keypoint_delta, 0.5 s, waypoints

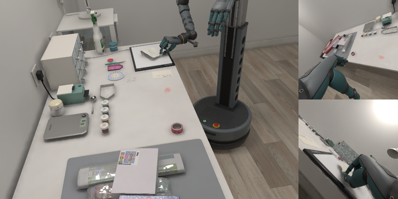R 17 693 1463, -70 69 -18, -62 -71 -34, 0, tips 15 39 123, 17 54 124, 7 44 69, -9 40 61, -21 40 55. L 250 410 1065, 0 100 0, 62 0 79, 96, tips 15 12 123, 21 -106 124, 4 -106 125, -13 -107 122, -28 -104 102. Camera 1459, -5 58 82, 100 9 0

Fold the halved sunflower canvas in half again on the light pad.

R502502501498498500498498500t500501499i500498500m500500498r499502498l500501499 L500500500500500500500500500
